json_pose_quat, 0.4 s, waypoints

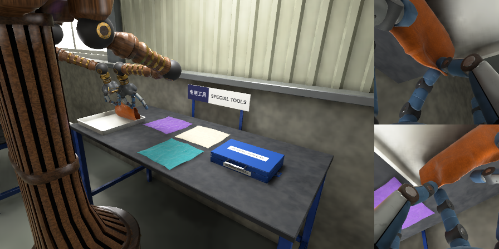R 535 244 126, 33 11 -94, 89 29 34, 0, tips 0 -11 182, 115 0 177, 0 7 183, -116 0 177. L 532 444 109, 35 7 -93, -92 -18 -36, 0, tips 0 13 178, 128 0 172, 0 -5 173, -116 0 177. Base. Camera -353 -1090 579, 69 63 -36, 68 -74 1
{"right": {"position": [0.535, 0.244, 0.126], "rotation": [0.101, 0.577, 0.798, 0.142], "gripper": 0.000, "thumb": [0.000, -0.011, 0.182], "index": [0.115, 0.000, 0.177], "middle": [0.000, 0.007, 0.183], "ring": [-0.116, 0.000, 0.177]}, "left": {"position": [0.532, 0.444, 0.109], "rotation": [0.141, -0.760, 0.624, -0.114], "gripper": 0.000, "thumb": [0.000, 0.013, 0.178], "index": [0.128, 0.000, 0.172], "middle": [0.000, -0.005, 0.173], "ring": [-0.116, 0.000, 0.177]}, "base": [0.000, 0.000, 0.000]}

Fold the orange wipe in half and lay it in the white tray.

{"right": {"position": [0.504, 0.242, 0.100], "gripper": 0.001, "thumb": [0.000, 0.022, 0.159], "index": [0.116, 0.000, 0.177], "middle": [0.000, -0.037, 0.149]}, "left": {"position": [0.506, 0.442, 0.085], "rotation": [0.131, -0.745, 0.644, -0.114], "thumb": [0.000, -0.010, 0.162], "index": [0.129, 0.000, 0.171], "middle": [0.000, 0.020, 0.154], "ring": [-0.115, 0.000, 0.177]}}
